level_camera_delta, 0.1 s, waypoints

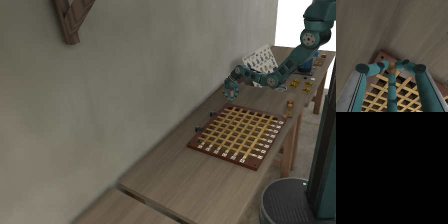R 330 999 1719, 0 100 0, 83 0 -56, 19, tips 0 -17 151, 15 8 151, -17 10 151. Base. Camera 1072, -6 52 85, 99 12 0

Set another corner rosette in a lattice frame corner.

R472510512500497500507t500530480i463480467m538477467 B500500500
